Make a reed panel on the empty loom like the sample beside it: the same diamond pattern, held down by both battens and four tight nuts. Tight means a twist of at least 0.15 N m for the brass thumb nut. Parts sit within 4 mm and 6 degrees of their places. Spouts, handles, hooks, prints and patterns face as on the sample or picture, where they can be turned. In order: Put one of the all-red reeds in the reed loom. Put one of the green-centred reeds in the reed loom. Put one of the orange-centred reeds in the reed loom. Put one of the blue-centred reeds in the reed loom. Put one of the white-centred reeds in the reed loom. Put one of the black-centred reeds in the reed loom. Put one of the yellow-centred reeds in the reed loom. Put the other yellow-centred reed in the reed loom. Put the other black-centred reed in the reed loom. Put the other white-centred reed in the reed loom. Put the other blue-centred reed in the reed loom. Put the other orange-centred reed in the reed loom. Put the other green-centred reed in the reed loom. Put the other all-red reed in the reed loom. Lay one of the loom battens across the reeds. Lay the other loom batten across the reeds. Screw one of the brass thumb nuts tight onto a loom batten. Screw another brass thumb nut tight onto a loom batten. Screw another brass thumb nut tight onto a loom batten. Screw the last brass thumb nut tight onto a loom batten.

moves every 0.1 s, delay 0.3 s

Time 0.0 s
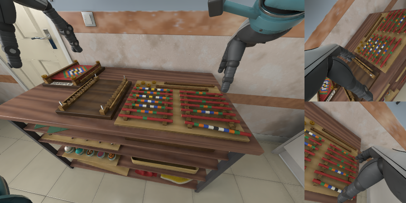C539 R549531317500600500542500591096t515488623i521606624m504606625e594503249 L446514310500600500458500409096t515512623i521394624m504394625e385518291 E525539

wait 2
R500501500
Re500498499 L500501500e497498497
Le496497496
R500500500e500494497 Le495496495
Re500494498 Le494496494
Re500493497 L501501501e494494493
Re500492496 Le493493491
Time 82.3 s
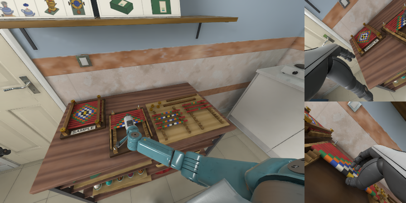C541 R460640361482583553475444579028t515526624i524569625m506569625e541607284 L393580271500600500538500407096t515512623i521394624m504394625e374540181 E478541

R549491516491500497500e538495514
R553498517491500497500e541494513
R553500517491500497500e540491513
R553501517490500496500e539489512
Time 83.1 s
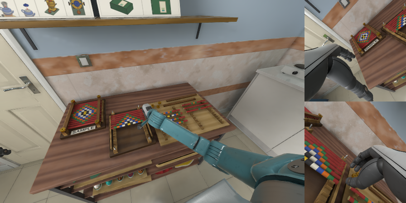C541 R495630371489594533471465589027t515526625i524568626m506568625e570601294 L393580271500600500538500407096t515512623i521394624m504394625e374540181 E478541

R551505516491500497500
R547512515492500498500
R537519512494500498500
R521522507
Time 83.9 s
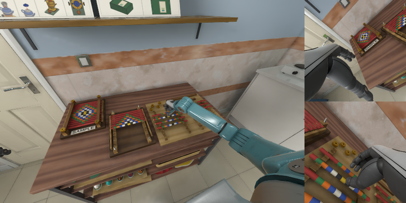C541 R530638382496599513470486594027t515526624i524568626m506568625e588591298 L393580271500600500538500407096t515512623i521394624m504394625e374540181 E478541

hold
hold
hold
R499500499
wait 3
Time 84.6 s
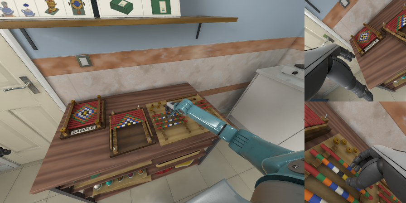C541 R530640382496599514470486594027t515526624i524568626m506568625e587592297 L393580271500600500538500407096t515512623i521394624m504394625e374540181 E478541

R500510501t500505500i500494500m500496500
R500518501499500500500m500490500
R500520500t500505500i500493500m500495500
R500515500t500505500i500494500m500495500
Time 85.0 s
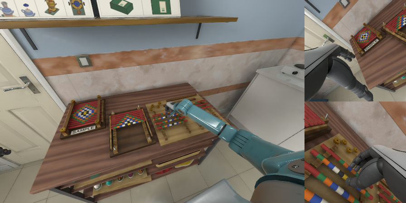C541 R530641382496599514470486594025t515526625i524567626m506567625e587592297 L393580271500600500538500407096t515512623i521394624m504394625e374540181 E478541

R501509500t500505500m500497500
R500503500t500503500i500498499m500499500
Rt501508497i499495498m500497498
R500500500t502517493i498490496m499493496
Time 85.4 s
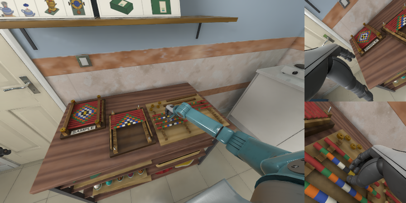C541 R530647382496599513470487594012t515533625i524559626m506560625e585594297 L393580271500600500538500407096t515512623i521394624m504394625e374540181 E478541

R500498500t502520492i497488496m499491496
R500494500t502522491i497487495m499490495
R500486500t503525489i497485494m499488494
R499478500
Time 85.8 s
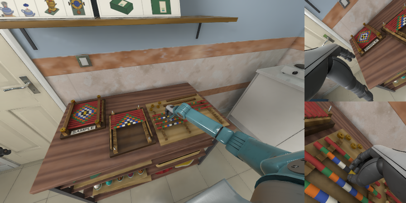C541 R530648382496599513470487594008t515535623i524558625m506559624e585594297 L393580271500600500538500407096t515512623i521394624m504394625e374540181 E478541

R494467498502500501500i497485494m500487494
R486460494504500502500t503524490i497485494m500488495
R471467488507500502500
R457481483509500503500t503522491i498486495m499489495
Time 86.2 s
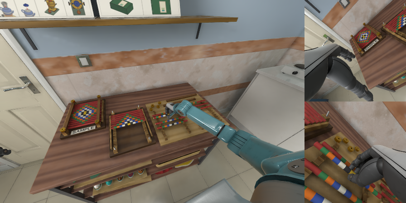C541 R529639381496599514470485594007t515536623i524558625m505558624e587592297 L393580271500600500538500407096t515512623i521394624m504394625e374540181 E478541

R448493480509499503500t502520493i498488496m500491496e475518493
R447498480510499503500t502518493i498489496e471519492
R447500479510499503500t502516494i498490496m500492496
R446501479510500503500t502514495i498492497m500494497
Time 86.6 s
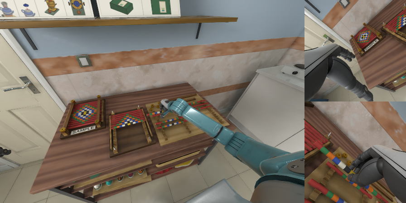C541 R513629375492596525471474592007t515535624i524558626m506558625e581596295 L393580271500600500538500407096t515512623i521394624m504394625e374540181 E478541

R446501479509500503500t502513496i499492497
R447501479509499503500t502514495
R447501479510499503500t502516495i499491497m499493497e462511486
R448503480510500503500t502517494e461508486
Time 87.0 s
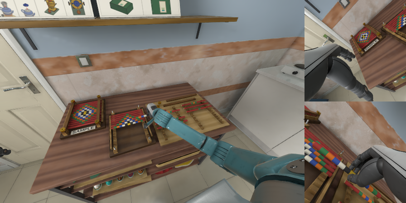C541 R491629367488592538472460587008t515534624i524557625m507558624e566604290 L393580271500600500538500407096t515512623i521394624m504394625e374540181 E478541

R451509481509500503500e462505485
R458517483507499502500
R473522489504499501500
R489522496
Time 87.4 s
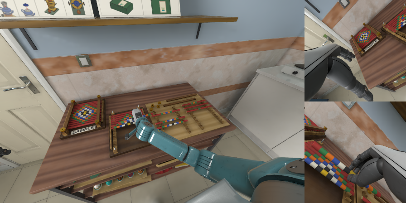C541 R469630359483585550473447581008t515534624i525557625m506558624e550608284 L393580271500600500538500407096t515512623i521394624m504394625e374540181 E478541

R498514500
hold
hold
hold
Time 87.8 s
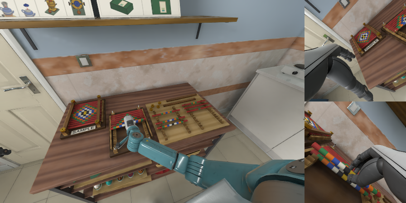C541 R462638356482583553473444579008t515534624i525557625m506558624e543609281 L393580271500600500538500407096t515512623i521394624m504394625e374540181 E478541

hold
hold
hold
R501500500
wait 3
R499505501500503501500
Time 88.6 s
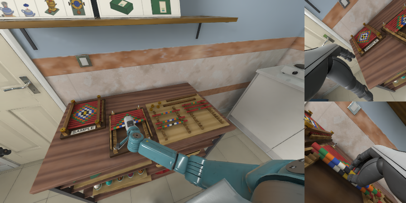C541 R462638356482583553473444579008t515534624i525557625m506558624e544609281 L393580271500600500538500407096t515512623i521394624m504394625e374540181 E478541

R498511501500505502500
R498513500500504502500
R500511500
R501507500
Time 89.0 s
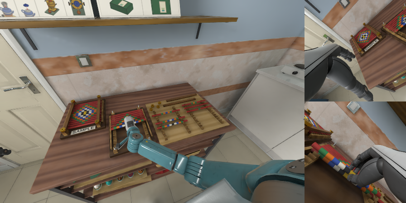C541 R462641357483583553477444580008t515534624i525557625m506558624e542609280 L393580271500600500538500407096t515512623i521394624m504394625e374540181 E478541

hold
hold
hold
Rt501508498i499495499m500496499
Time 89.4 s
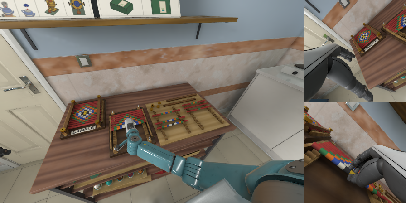C541 R461643357483583554478444580008t515534624i525557626m506558625e541609279 L393580271500600500538500407096t515512623i521394624m504394625e374540181 E478541

Rt500499500i500499500m500499500
R500501501i500501500m500501500
Rt500499500i500502500m500502500
Rt500499500i500503500m500503500
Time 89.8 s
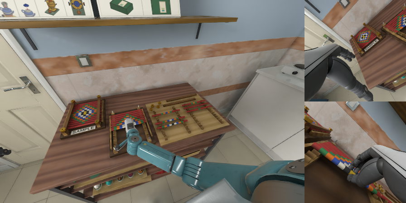C541 R461643357483582554478444580009t515533624i525558626m507559625e541609279 L393580271500600500538500407096t515512623i521394624m504394625e374540181 E478541

R500501500t500498500i500503500m500503500
Rt500491500i501512500m500508500
Rt501489500i500516499m500510500
Rt501492500i499513499
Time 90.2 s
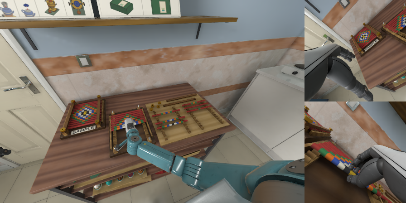C541 R461643357483583554478444580014t514531624i525560626m507561625e541609279 L393580271500600500538500407096t515512623i521394624m504394625e374540181 E478541

Ri499504500m500505500
hold
hold
R500497500
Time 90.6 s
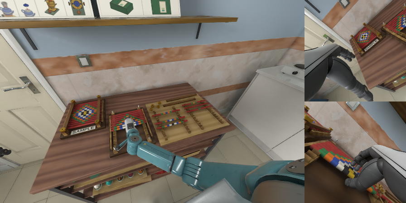C541 R461644357483583554478444580035t515522624i524574625m507571625e541609279 L393580271500600500538500407096t515512623i521394624m504394625e374540181 E478541

R500490500i500499500
R500481500
R500471500
R500470500
R500475500e502498506
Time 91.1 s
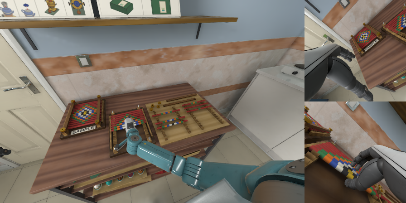C541 R461641357483583553478444580035t515521624i524572626m507572625e541609279 L393580271500600500538500407096t515512623i521394624m504394625e374540181 E478541

R500485500
R500494500
hold
hold
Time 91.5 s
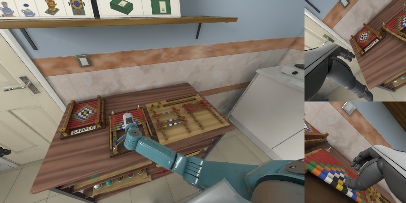C541 R462630357483583554478444580035t515521624i524572626m507572625e542608281 L393580271500600500538500407096t515512623i521394624m504394625e374540181 E478541

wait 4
B499498503
B496493510
B493486521
B489478533
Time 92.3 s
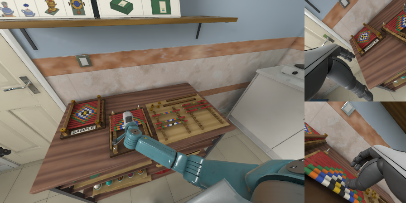C541 R461629357483583554478444580035t515521624i524572626m507572625e542608281 L393580271500600500538500407096t515512623i521394624m504394625e374540180 E478541

B485470544
B483464553
B481459561
B479455568
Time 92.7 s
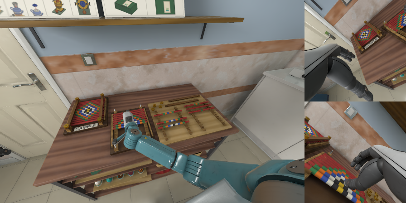C541 R462629357483583554478444580035t515521624i524572626m507572625e543608281 L393580271500600500538500407096t515512623i521394624m504394625e377540178 E478541

B477451573
B477448576
B476447577
B476448577
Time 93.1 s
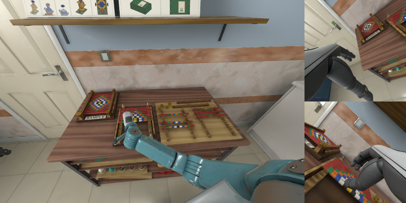C541 R462629357483583554478444580035t515521624i524572626m507572625e543608281 L393580271500600500538500407096t515512623i521394624m504394625e378540177 E478541

B477449576
B479452572
B480455567
B481460560
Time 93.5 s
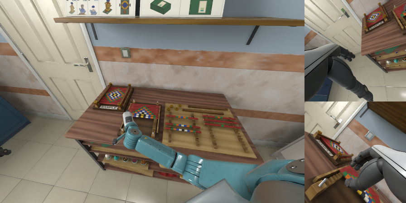C541 R461629357483583554478444580035t515521624i524572626m507572625e543608282 L393580271500600500538500407096t515512623i521394624m504394625e378541177 E478541

B483466552
B486472542
B490479531
B493487520
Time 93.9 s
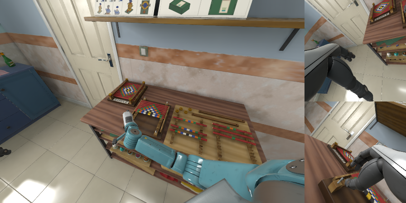C541 R461629357483583554478444580035t515521624i524572626m507572625e542608281 L393580271500600500538500407096t515512623i521394624m504394625e376540178 E478541

B497494510
hold
hold
hold
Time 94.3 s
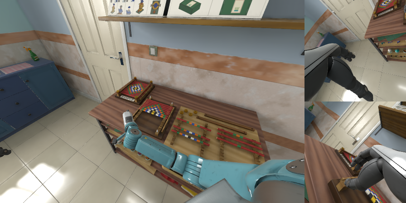C541 R461629357483583554478444580035t515521624i524572626m507572625e542608281 L393580271500600500538500407096t515512623i521394624m504394625e374540180 E478541

hold
R509500498499502500500t500501500i500498500m500499500
R520500496497505499500i500499500m499500500
R534501494495508499500t501511498i499494499m500495499e522503500
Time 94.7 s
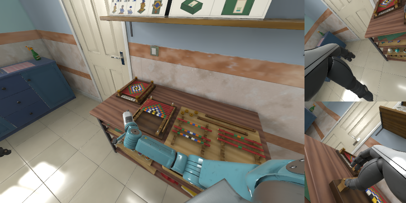C541 R461629357483583554478444580035t515521624i524572626m507572625e542608281 L393580271500600500538500407096t515512623i521394624m504394625e374540181 E478541

R546500492493511498500t500502500i500497500m500498500e532501507
R553501491492513498500t500504500i499497500m500498500e535501505
R555501490492514499500t501517496i499491498m500492498
R555501490492514499500t500502500i500498500m500499500
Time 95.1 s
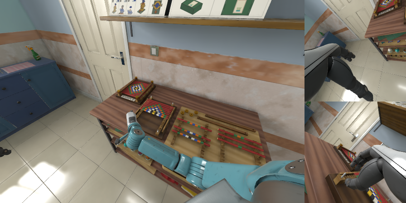C541 R472629355488585551485448584027t516526623i524568625m506570625e551610281 L393580271500600500538500407096t515512623i521394624m504394625e374540181 E478541

R556501489491514499500t501512496i499494498m500493498
R557501490491514499500t499490502i501505501m500503501
R557501490491515500500
R557501490492515500500m500504502
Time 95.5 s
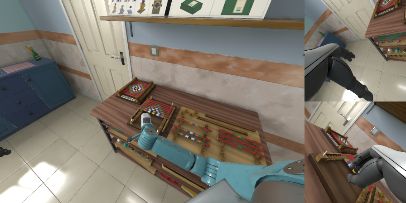C541 R495630350498591542501458591014t516535622i523563625m506565624e563611277 L393580271500600500538500407096t515512623i521394624m504394625e374540181 E478541

R557501490492514501500
R557501491492514501500
R557501491491514502500
R557501490491514502500e528493488
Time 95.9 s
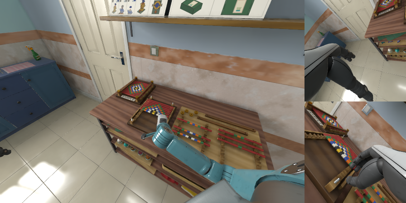C541 R519630346505595530520470593025t515527624i524567625m506567625e574611271 L393580271500600500538500407096t515512623i521394624m504394625e374540181 E478541

R556502490492513502500e529491487
R552509491495510501500e531489481
R545517492e530489476
R529522494499502500500e520492480
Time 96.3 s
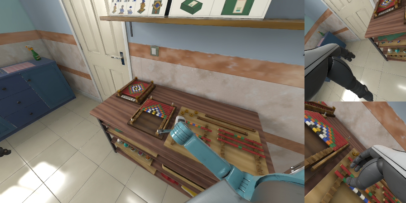C541 R543631341506598516539482591026t515526624i524567625m506568626e586608265 L393580271500600500538500407096t515512623i521394624m504394625e374540181 E478541

R513521497
R503513500
hold
R500501500
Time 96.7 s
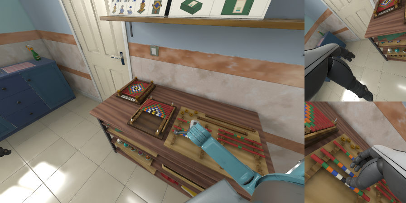C541 R558638338506599512545486588026t515526624i524567625m506568626e594605257 L393580271500600500538500407096t515512623i521394624m504394625e374540181 E478541

hold
hold
R499509500t500504500i500496500m500495500
R499518500
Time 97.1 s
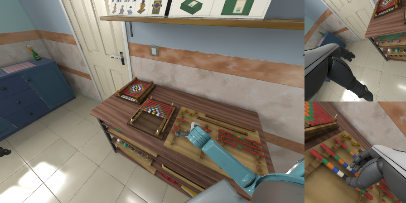C541 R559640338506599512545486588026t515526624i524567625m506568626e594605257 L393580271500600500538500407096t515512623i521394624m504394625e374540181 E478541

R499519500t500504500i500495500m500494499
R500515500t500504500i500495500m500494499
R500509500i500495500m500495500
Rt500503500i500496500
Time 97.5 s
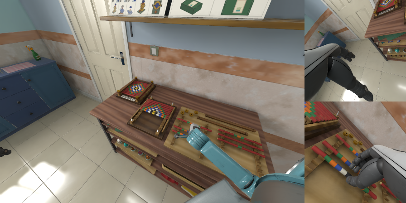C541 R559646339506599512545486588018t515530624i524563625m506563625e593606255 L393580271500600500538500407096t515512623i521394624m504394625e374540181 E478541

Rt500503500m500501500
R500499500t500499500i500499500m500499500
R500497500t501513496i498493498m499492497
R500494500t503526489i497486494m499485493
R500488500t504532485i497483493m499484491
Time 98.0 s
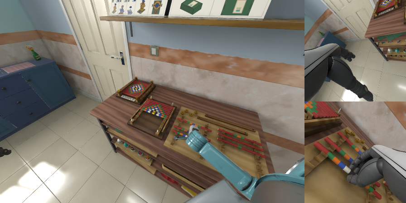C541 R559648339506599512545486588011t515533624i524559626m506560625e593606255 L393580271500600500538500407096t515512623i521394624m504394625e374540181 E478541

R499479501t503529487i497486494m499486493
R495467504502500499500t503528488e500499513
R487459508504500498500t503525489i497487495m499487494e494502521
R474467518506500496500t503523491i499488496m500489495
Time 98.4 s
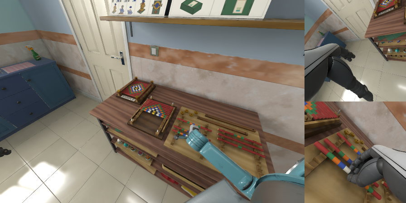C541 R559644339506599512545486588007t515535623i524557625m507557625e593606256 L393580271500600500538500407096t515512623i521394624m504394625e374540181 E478541

R462482527508500495500t502520492i499489496m500490495
R454493532509500495500t501517494i498491497m499491496
R453498533509500496500t501514495i498493497m499492496
R453500533509499496500t501512496i499494498m499493497
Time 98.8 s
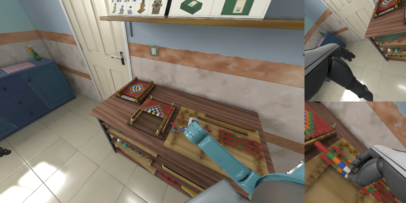C541 R551630344510598519544479587007t516535624i524558625m507557625e585608267 L393580271500600500538500407096t515512623i521394624m504394625e374540181 E478541

R453501533509499496500t500511497m499494498e459498527
R452501533509499496500t500512496m499494497e458495527
R453501533510499496500t501513496m499493497e458492527
R453501533509499496500e461486531
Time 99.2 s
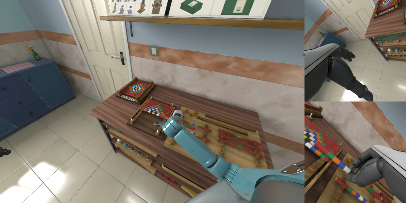C541 R532629358516594531542465584008t516534624i524558625m507557625e566610278 L393580271500600500538500407096t515512623i521394624m504394625e374540181 E478541

R454502533509500496500t501514496e460481530
R458509530508500496500i499493498e457481523
R463518525506499497500t501514495
R477523516504499499500
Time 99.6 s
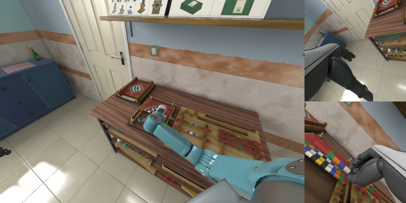C541 R512629373522587543539451578008t515534624i524558625m506557625e549605290 L393580271500600500538500407096t515512623i521394624m504394625e374540181 E478541

R490522507t501513496i498494498
R499515501t500512496m500494497
R500506500
hold
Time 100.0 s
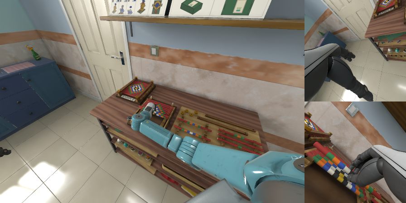C541 R500636382526583550537444574008t515534624i524557626m506557625e535599294 L393580271500600500538500407096t515512623i521394624m504394625e374540181 E478541

hold
hold
R501506501499499500500
R501511501
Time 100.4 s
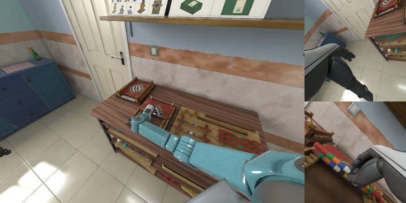C541 R499639382525583550537444574008t515534624i523558626m507557625e535599294 L393580271500600500538500407096t515512623i521394624m504394625e374540181 E478541

R501513501499499500500
R500511500
R500506500
hold
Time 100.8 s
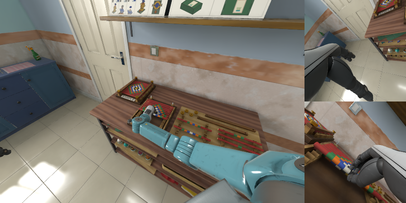C541 R499642382525583550536445575008t515534624i523558626m507557625e534599294 L393580271500600500538500407096t515512623i521394624m504394625e374540181 E478541

hold
Rt500510497i500495498m499495498
Rt500503499i500498499m500498499
Rt500499500i500501500m500501500
